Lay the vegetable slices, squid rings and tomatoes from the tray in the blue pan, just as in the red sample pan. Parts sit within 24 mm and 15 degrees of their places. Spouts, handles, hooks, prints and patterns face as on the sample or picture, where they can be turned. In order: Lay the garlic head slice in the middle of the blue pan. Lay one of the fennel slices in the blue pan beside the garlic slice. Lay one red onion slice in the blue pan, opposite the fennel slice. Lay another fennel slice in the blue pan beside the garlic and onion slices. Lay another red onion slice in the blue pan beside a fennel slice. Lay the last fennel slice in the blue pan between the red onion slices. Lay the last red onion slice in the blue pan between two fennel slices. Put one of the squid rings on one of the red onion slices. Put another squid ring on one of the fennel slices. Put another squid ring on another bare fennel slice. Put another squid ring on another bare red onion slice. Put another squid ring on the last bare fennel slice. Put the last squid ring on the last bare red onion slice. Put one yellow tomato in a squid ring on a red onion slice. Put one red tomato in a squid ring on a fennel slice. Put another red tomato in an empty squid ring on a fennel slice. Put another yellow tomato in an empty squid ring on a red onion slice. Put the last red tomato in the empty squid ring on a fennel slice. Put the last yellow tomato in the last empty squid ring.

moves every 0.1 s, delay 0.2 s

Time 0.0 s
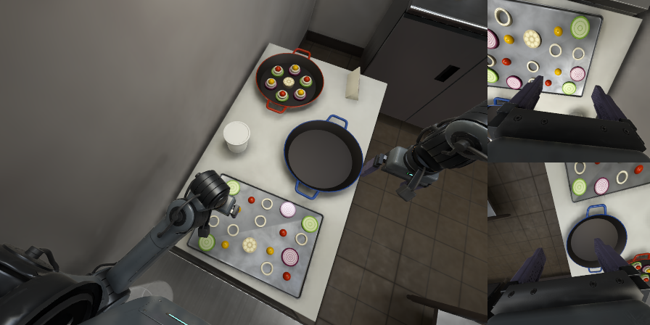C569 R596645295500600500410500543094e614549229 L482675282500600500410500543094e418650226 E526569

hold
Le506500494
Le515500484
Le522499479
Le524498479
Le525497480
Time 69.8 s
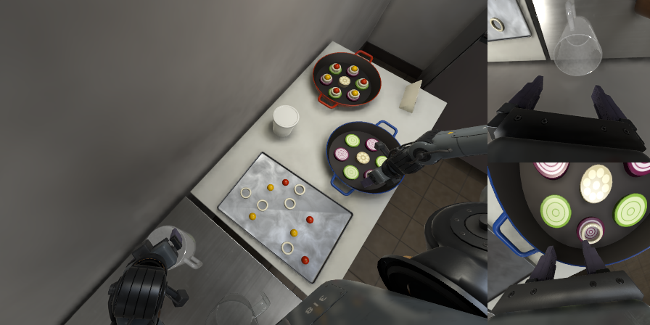C569 R618707306501600500590500544051e639567291 L444653249476591534418500442094e490648165 E465569

R455500466500501501500
R455501467
R455501467500501500500
R455500467
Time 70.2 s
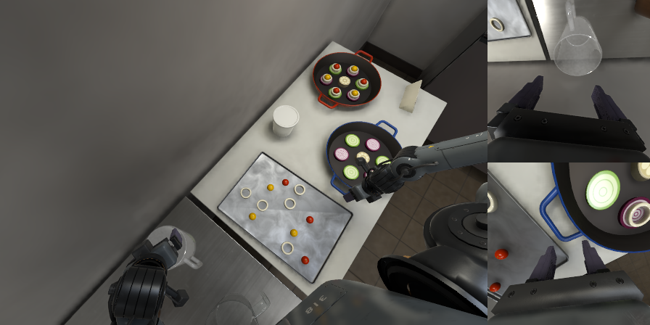C569 R598707291500600500590500543051e636572294 L444653249476591534418500442094e490648165 E465569

R456500467499501500500e480527518
R456500467
R455500468500501500500
R456500465500501500500
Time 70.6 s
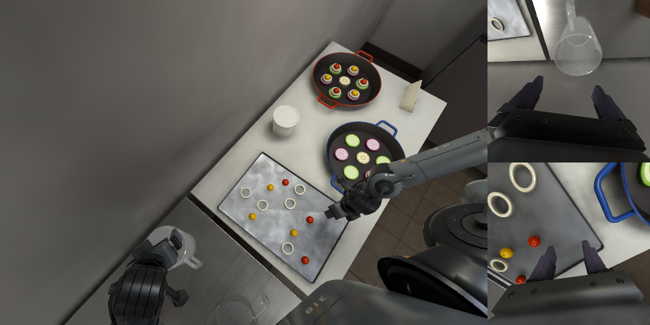C569 R579707277500600500591500542051e627584302 L444653249476591534418500442094e490648165 E465569

R455500467
R455501467500501500500
R455503467e444548509
R457506468500501500500e441548501
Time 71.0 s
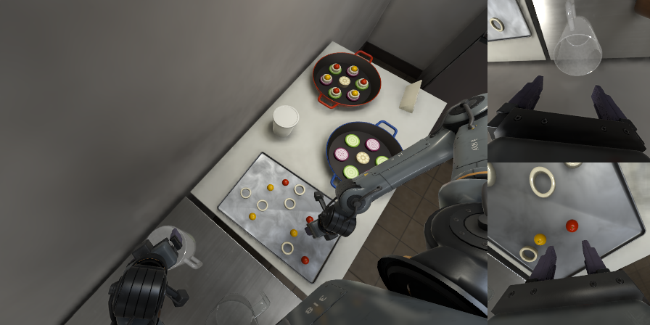C569 R559708262500600500591500541051e610603308 L444654249476591534418500442094e490648165 E465569

R466511475e453539494
R478515482e469527492
R490511492500501500500
R497504498
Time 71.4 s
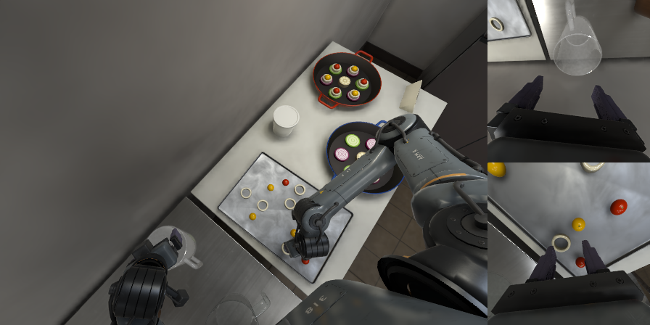C569 R542711249500600500592500540051e590620306 L444654249476591534418500442094e490648165 E465569

R500500500
hold
R500501500
R501509501
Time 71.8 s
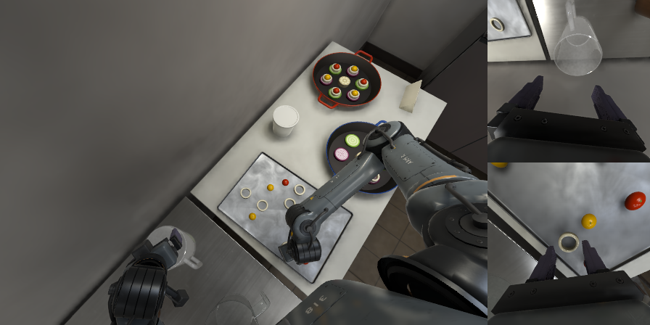C569 R540713248500600500592500539051e589621306 L444653249476591534418500442094e490648165 E465569

R501517501
R500518500
R499514500499500500497
R500509500
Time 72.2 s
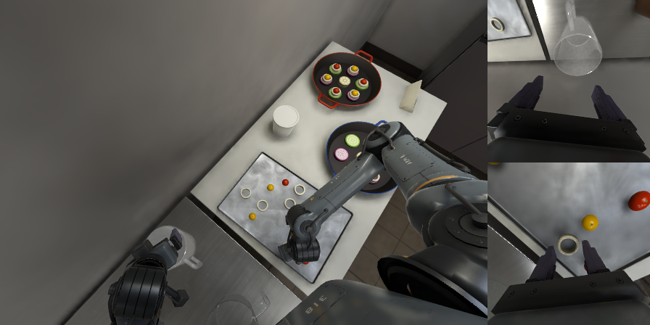C569 R541718248500600500592500539051e589622305 L444653249476591534418500442094e490648165 E465569

R500506500500500500496
hold
R500501500500500500497
hold
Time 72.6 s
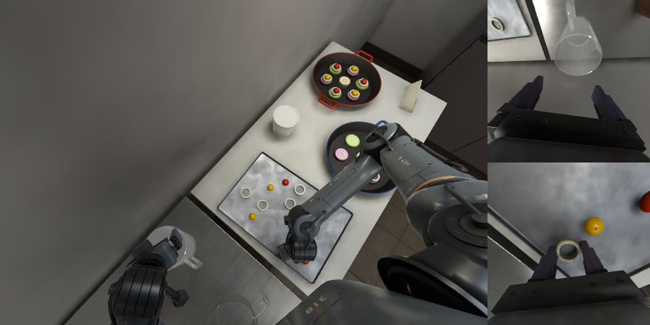C569 R540722248500600500592500539047e588622305 L444653249476591534418500442094e490648165 E465569

R500500500500500500497
hold
hold
hold
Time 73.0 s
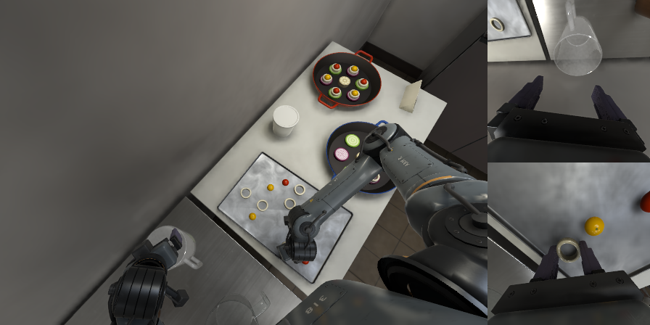C569 R540722248500600500592500539042e588622305 L444653249476591534418500442094e490648165 E465569

R501488501
R504475503
R515469512
R527469521
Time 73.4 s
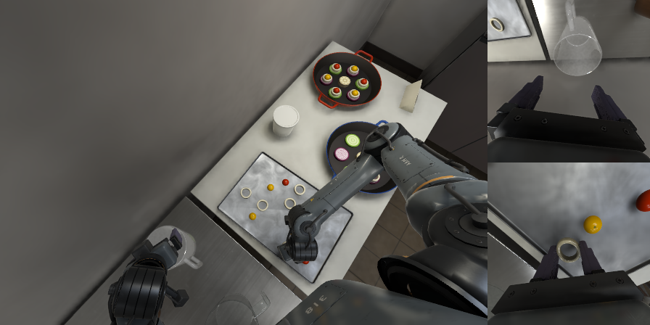C569 R541716248500600499592500539042e590620306 L444653249476591534418500442094e490648165 E465569

R537478528
R542489531
R544496532
R543499532
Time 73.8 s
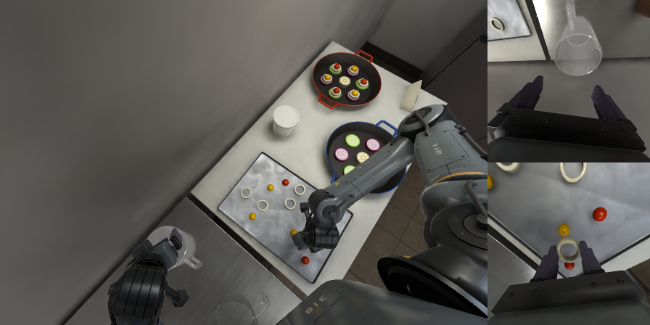C569 R556707260500600500592500539042e610603308 L444653249476591534418500442094e490648165 E465569

R543501533
R544501533
R544500533
R543500533
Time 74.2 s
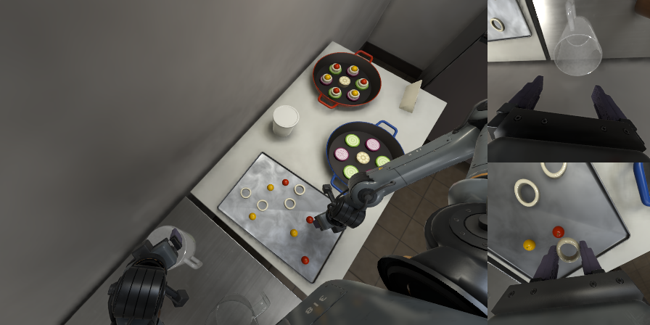C569 R575707274500600500592500539042e628584301 L444653249476591534418500442094e490648165 E465569

R543500533
R544500533
R544500533
R544500533
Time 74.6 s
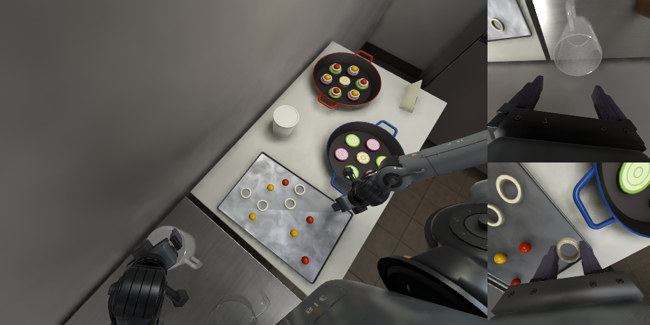C569 R595707289500600499592500539042e636572294 L444653249476591534418500442094e490648165 E465569

R543500533
R543500533
R543500532e504496493 Le500500500
R544499532
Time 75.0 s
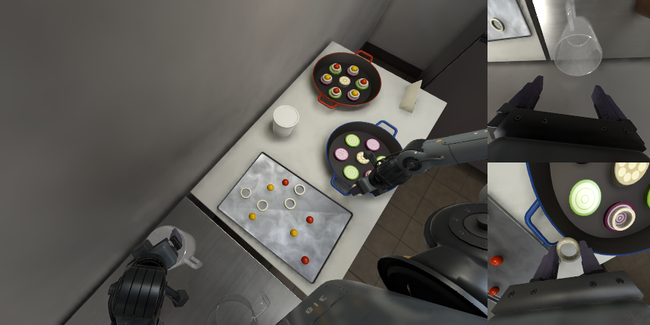C569 R614707304500600499592500539042e639566291 L444653249476591534418500442094e490648165 E465569

R543500533
R544500533
R543501533
R542502532
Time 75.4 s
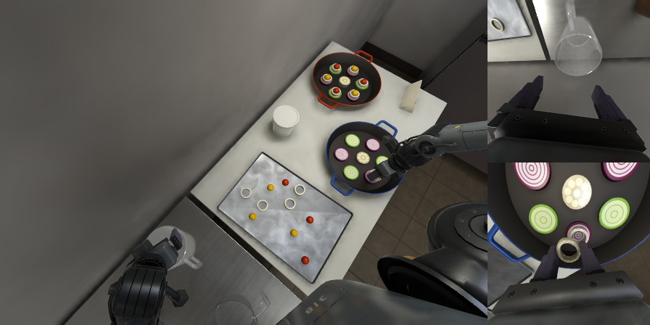C569 R634707319500600499592501539042e639567290 L444653249476591534418500442094e490648165 E465569

R536504527
R527505520
R514504510
hold
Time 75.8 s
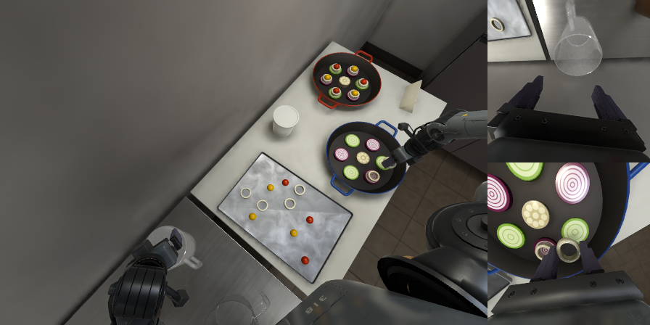C569 R649708330500600499592501539042e636572294 L444653249476591534418500442094e490648165 E465569

hold
R500500500
R500502501
R498511505
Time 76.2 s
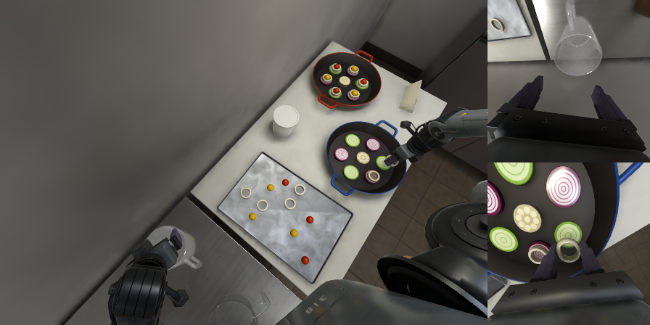C569 R650708331500600500592500539042e635573295 L444653249476591534418500442094e490648165 E465569

R496519508
R496521506
R500517502
R501511500
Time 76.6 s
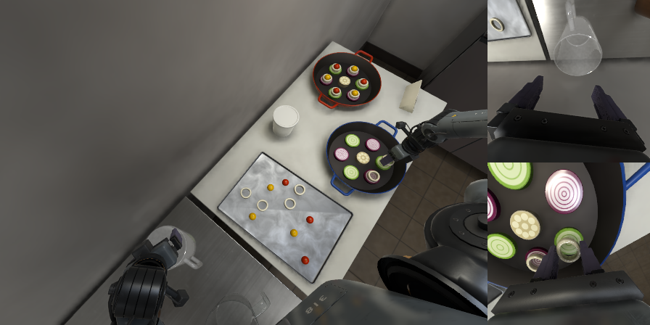C569 R649715334500600499592500539042e632580298 L444653249476591534418500442094e490648165 E465569

R500506500501501500509
hold
hold
hold
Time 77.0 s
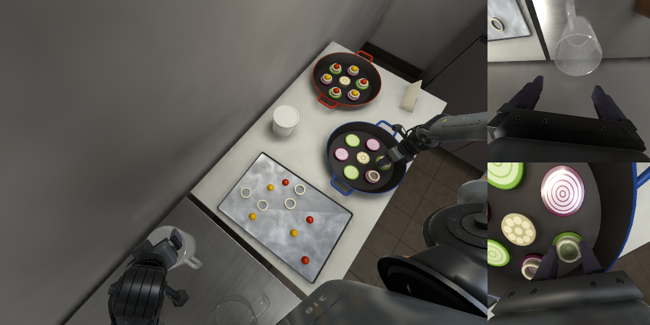C569 R649718334500600500593500538043e630582299 L444653249476591534418500442094e490648165 E465569

hold
hold
R498489499
R494477497
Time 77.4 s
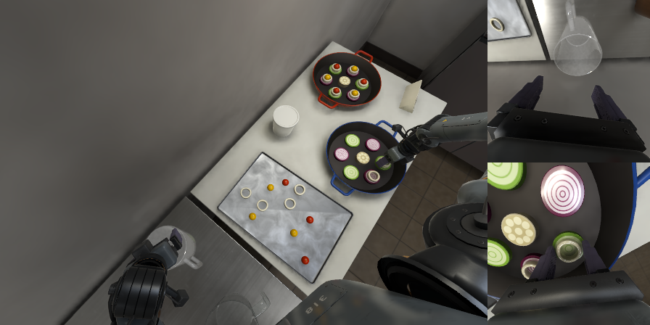C569 R649718334500600500592500538051e630582299 L444653249476591534418500442094e490648165 E465569

R480474491
R462479484
R453488480499500500500
R452496480499501500500
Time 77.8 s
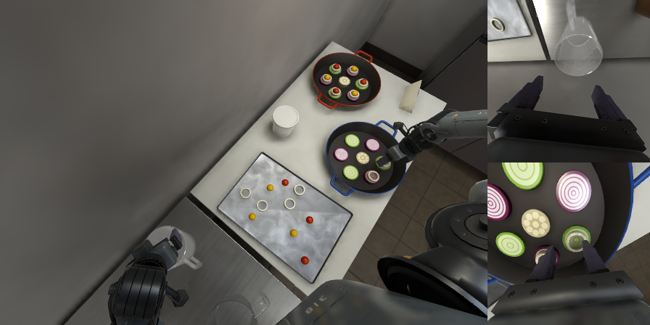C569 R640709330500600501592500538051e636572294 L444653249476591534418500442094e490648165 E465569

R450500480
R450500479500501500500
R450500479500501500500
R451501478
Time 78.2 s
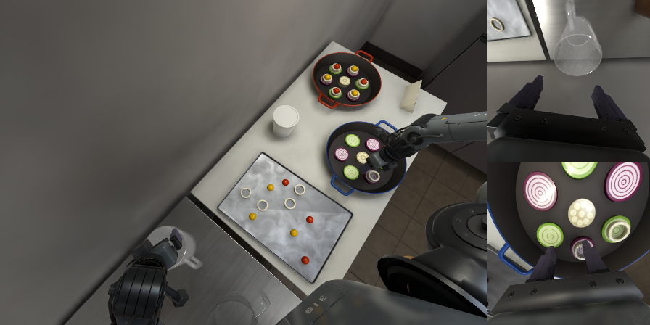C569 R618707321500600500593500537051e637570293 L444653249476591534418500442094e490648165 E465569

R451501479500501500500
R451500479
R450500479500501500500
R451500479
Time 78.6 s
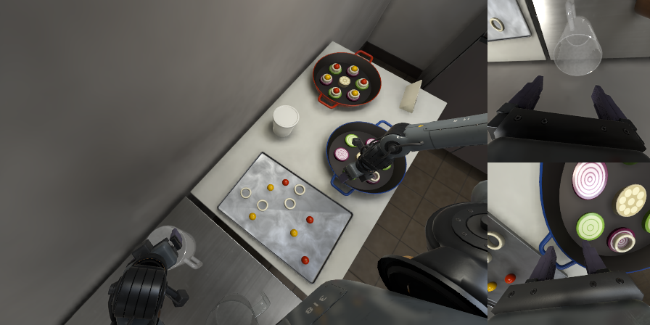C569 R596707311501600500593499536051e634574297 L444653249476591534418500442094e490648165 E465569

R451501479499501501500e481519517
R450501480e476520520
R450500481500501500500e472522521
R451500478e469524520
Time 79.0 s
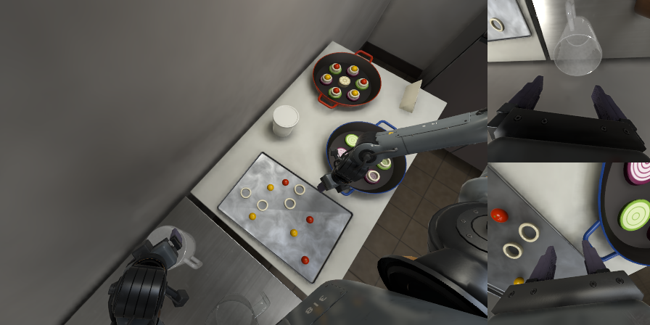C569 R574708302500600500594500534051e626582304 L444653249476591534418500442094e490648165 E465569

R450502478500501500500e465527519
R453506480e461528518
R463512484500501500500
R475515490
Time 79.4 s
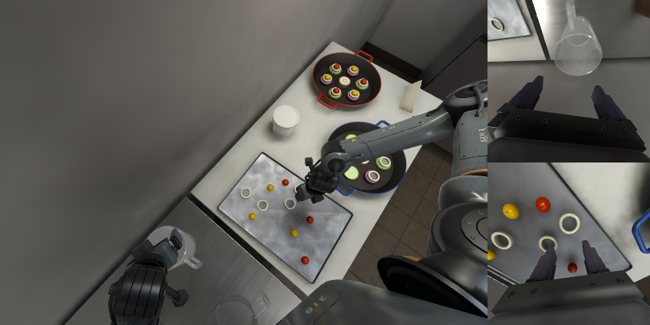C569 R553709292500600500594500533051e610594312 L444654249476591534418500442094e490648165 E465569

R488511495
R496504499
R500500500
hold
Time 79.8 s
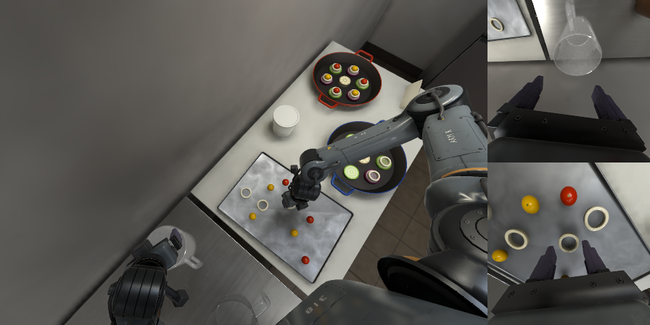C569 R546713290500600500595499532051e603599314 L444653249476591534418500442094e490648165 E465569

R500501500
R501509500
R501516499
R500517499
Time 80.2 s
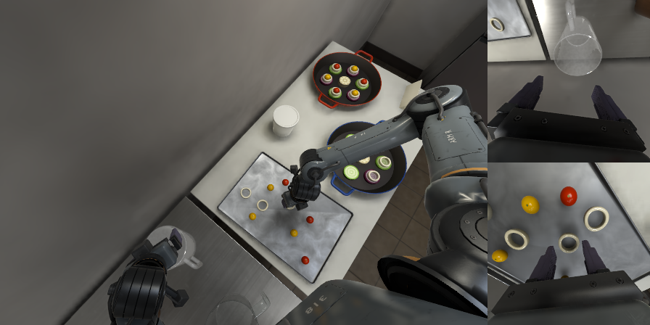C569 R546715290500600500595500532051e602600314 L444653249476591534418500442094e490648165 E465569

R500514501500500500497
R500510500
R500506500
R500502500500500500496
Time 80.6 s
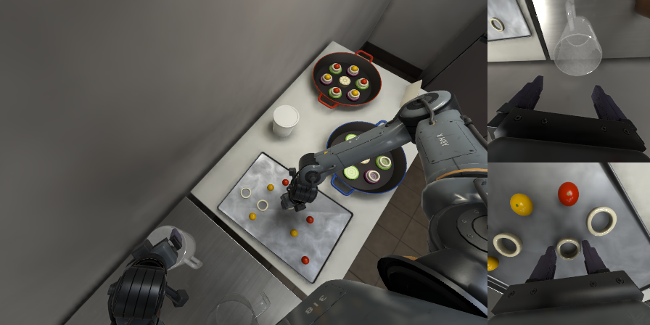C569 R546721289500600500595500532051e601603313 L444653249476591534418500442094e490648165 E465569

hold
R500500500500500500497
hold
R500500500500500500497
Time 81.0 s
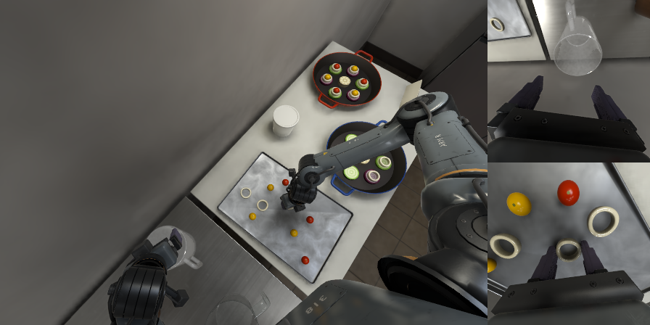C569 R546721289500600500595500532044e600604313 L444653249476591534418500442094e490648165 E465569

hold
hold
R501488501
R504475502
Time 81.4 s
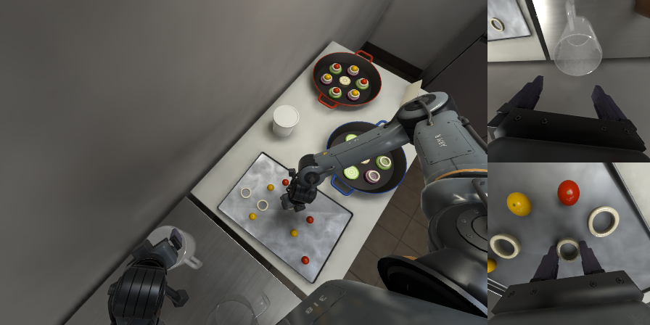C569 R546721289500600500595500532042e600604313 L444653249476591534418500442094e490648165 E465569

R516469508500501500500
R530470513500502500500
R541478518
R546489520500501500500
